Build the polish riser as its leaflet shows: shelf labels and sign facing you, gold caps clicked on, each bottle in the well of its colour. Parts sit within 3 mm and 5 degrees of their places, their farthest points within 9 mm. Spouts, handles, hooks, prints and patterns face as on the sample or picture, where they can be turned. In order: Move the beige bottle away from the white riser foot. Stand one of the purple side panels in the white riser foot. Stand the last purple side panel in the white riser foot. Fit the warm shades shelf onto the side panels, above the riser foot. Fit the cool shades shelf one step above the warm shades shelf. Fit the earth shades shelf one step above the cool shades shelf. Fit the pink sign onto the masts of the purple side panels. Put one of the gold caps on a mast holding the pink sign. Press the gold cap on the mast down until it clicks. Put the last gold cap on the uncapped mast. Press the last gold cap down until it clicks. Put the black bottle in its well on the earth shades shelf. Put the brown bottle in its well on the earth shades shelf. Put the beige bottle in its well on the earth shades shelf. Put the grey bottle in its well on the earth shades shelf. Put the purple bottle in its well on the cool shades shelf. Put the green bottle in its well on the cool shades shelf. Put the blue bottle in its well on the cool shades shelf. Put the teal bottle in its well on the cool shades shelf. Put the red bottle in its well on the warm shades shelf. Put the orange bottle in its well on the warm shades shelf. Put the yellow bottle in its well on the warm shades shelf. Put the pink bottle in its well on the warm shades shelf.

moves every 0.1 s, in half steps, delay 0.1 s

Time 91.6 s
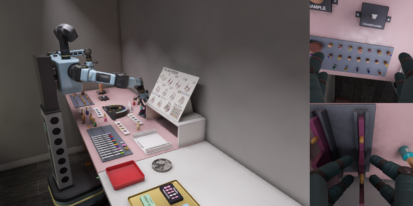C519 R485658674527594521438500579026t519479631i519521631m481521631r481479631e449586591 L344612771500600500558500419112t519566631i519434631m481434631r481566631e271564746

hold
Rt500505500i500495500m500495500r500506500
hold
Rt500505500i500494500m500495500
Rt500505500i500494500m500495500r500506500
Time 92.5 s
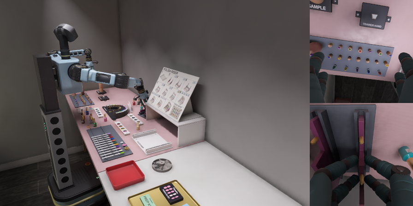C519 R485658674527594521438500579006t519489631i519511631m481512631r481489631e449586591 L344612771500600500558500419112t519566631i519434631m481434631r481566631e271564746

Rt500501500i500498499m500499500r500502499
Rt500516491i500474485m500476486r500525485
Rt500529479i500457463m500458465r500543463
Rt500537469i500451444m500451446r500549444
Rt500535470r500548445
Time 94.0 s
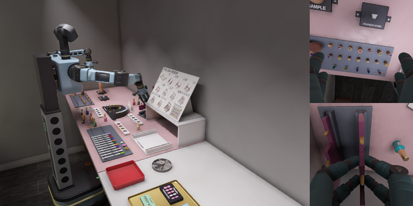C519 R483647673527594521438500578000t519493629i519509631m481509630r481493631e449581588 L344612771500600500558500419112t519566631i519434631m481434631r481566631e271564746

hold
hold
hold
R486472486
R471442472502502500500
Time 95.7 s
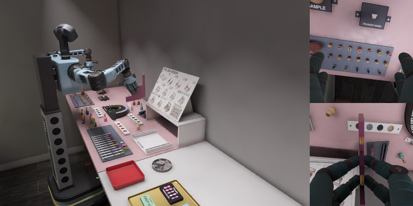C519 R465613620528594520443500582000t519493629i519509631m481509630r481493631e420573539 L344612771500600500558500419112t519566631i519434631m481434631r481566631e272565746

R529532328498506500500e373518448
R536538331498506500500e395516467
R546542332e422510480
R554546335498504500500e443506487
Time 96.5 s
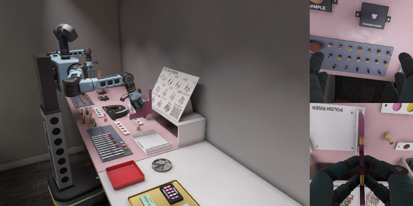C519 R479626567528594519447499585000t519493629i519509631m481509630r481493631e393578528 L344612771500600500558500419112t519566631i519434631m481434631r481566631e272564746

R555566343498506498500 L498500500
R541570346498506498500e525512507
R516574353498508498500
R492574366496508498500
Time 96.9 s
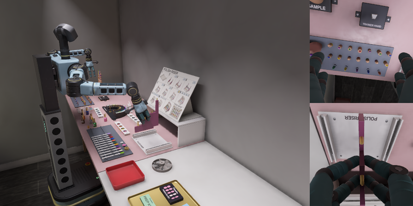C519 R489637543528594519449498586000t519493629i519509631m481509630r481493631e397578529 L344612771500600500558500419112t519566631i519434631m481434631r481566631e272564746

R474562394496508498500
R469546426t500534473i500452444m500453446
R475526457498504498500
hold
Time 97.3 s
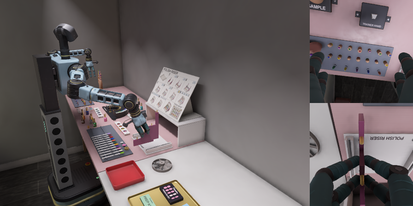C519 R487647525530594517452499588000t519493629i519509631m481509630r481493631e397580529 L344612771500600500558500419112t519566631i519434631m481434631r481566631e272564746

hold
R498500498498502500500
R498500500
hold
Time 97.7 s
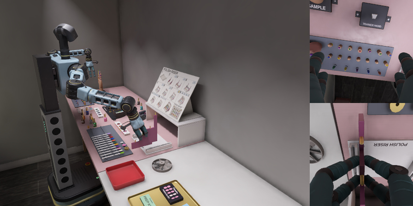C519 R485649522530594516453500588000t519493629i519509631m481509630r481493631e396581529 L344612771500600500558500419112t519566631i519434631m481434631r481566631e272564746

hold
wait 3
R496496502
hold
hold
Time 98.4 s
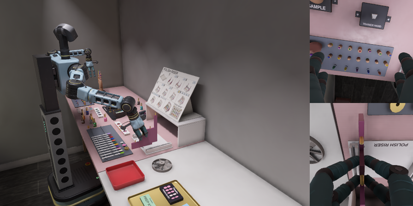C519 R485649522530594516454500589000t519493629i519509631m481509630r481493631e395581529 L344612771500600500558500419112t519566631i519434631m481434631r481566631e272564746

R498498502
hold
hold
R521498507502500498500
R547498512504500497500
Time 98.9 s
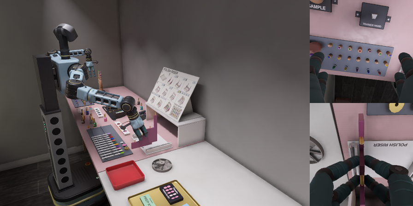C519 R485649523530594516454500589000t519493629i519509631m481509630r481493631e395581529 L344612771500600500558500419112t519566631i519434631m481434631r481566631e272564746

R576498517505500495500e574506521
R592498521505500493500t500533474e589504529
R592498523505498493500e588500535
R580500520505500493500
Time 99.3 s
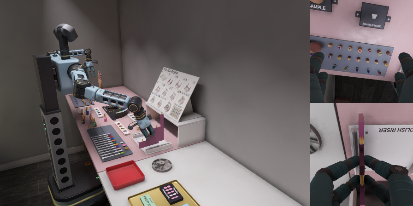C519 R497650525532593519453498588000t519493629i519509631m481509630r481493631e405581532 L344612771500600500558500419112t519566631i519434631m481434631r481566631e272564746

R557510513
R532522506
R514530502
R502532498
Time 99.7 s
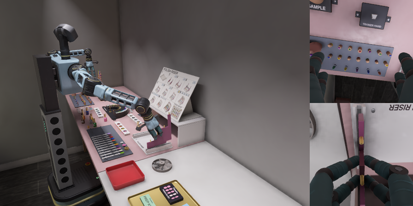C519 R506652528534592521453498588000t519493629i519509631m481509630r481493631e416580537 L344612771500600500558500419112t519566631i519434631m481434631r481566631e272564746

R495524495
R489516495e504496498
R491514495498500504500e508492503
R496514498495500509500
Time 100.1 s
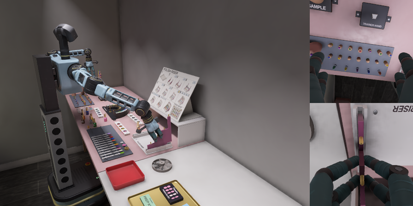C519 R506655527535591520453498588000t518493629i519508631m481509630r481493630e418580538 L343612771500600500558500419112t519566631i519434631m481434631r481566631e272564746

R500516500
R502516502497500508500
hold
hold
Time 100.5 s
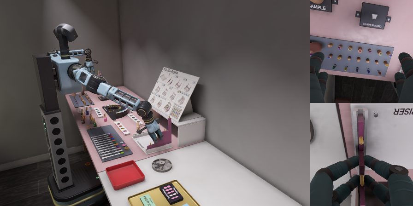C519 R506657527532593518454498589000t519493629i519508631m481509630r481493630e421578540 L344612771500600500558500419112t519566631i519434631m481434631r481566631e272564746

hold
hold
hold
R500512500
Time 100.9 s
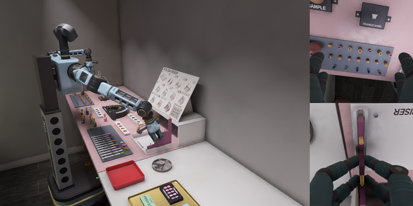C519 R507657527531593518453498589000t519493629i519508631m481509630r481493630e422578541 L344612771500600500558500419112t519566631i519434631m481434631r481566631e272564746

R502518502
R502522502
R502522502
R502520502
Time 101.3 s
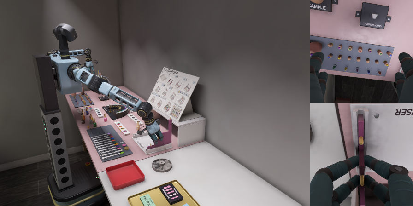C519 R507658528531593518454498589000t519493629i519508630m481509630r481493630e424578542 L343612771500600500558500419112t519566631i519434631m481434631r481566631e272564746

Rt500535471i500452446m500453448
R502516500
R500510500
R500506500
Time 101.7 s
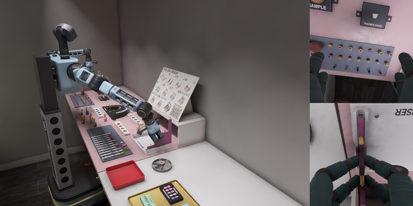C519 R507658528531593518454498589000t518493629i519508630m481509630r481493630e425578543 L343613771500600500558500419112t519566631i519434631m481434631r481566631e272564746

R500502500
hold
R498500502
hold
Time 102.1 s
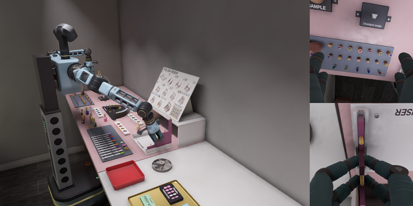C519 R507658527531593518453498588000t518493629i519508631m481509630r481493630e424578542 L343612771500600500558500419112t519566631i519434631m481434631r481566631e272564746

hold
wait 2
Rt500528480i500458463m500459464r500541463
R500502500t500511495i500482491m500483491r500517491
Rt500499500i500501500m500501500r500499500
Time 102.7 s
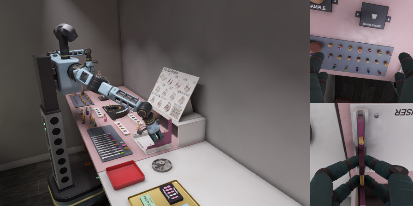C519 R507658528531593518453498588000t518493629i519508631m481509630r481493630e423578541 L344612771500600500558500419112t519566631i519434631m481434631r481566631e272564746

Rt500497500i500503500m500503500r500497500
Rt500495500i500504500m500504500r500495500
Rt500489501i500511500m500510500r500488500
R498500500t500489501i500511500m500510500r500488500
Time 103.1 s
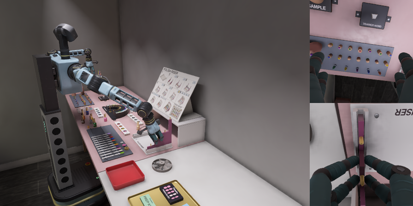C519 R507659528531593518453498588007t518489629i519512631m481512631r481489631e424578542 L344612771500600500558500419112t519566631i519434631m481434631r481566631e272564746

Rt500493501i500507500m500506500r500492500
Ri500502500r500497500
hold
hold
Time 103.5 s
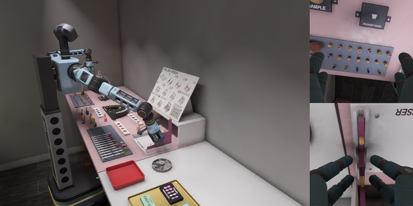C519 R507659528531593518453498588026t518479631i519521631m481521631r481479631e423578542 L344612771500600500558500419112t519566631i519434631m481434631r481566631e272564746

hold
R498476502
R498450504
R501420510
R501402522500498502500
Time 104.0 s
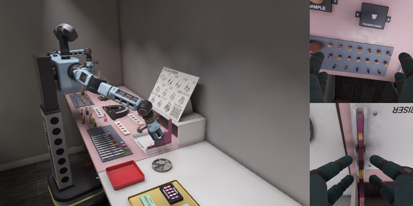C519 R507655528531593519453498588026t518479631i519521631m481521631r481479631e422578540 L344612771500600500558500419112t519566631i519434631m481434631r481566631e272564746

R492390549
R477384576498498504500
R455396603496498503500
R435418623496496503500
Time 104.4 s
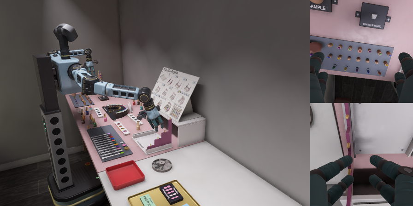C519 R506638537529594518453498588026t518479631i519521631m481521631r481479631e415578536 L344612771500600500558500419112t519566631i519434631m481434631r481566631e272564746

R417446639496496503500
R406472646497494506500e448504480
R401492649499494508500e458506485
R399504649499494508500
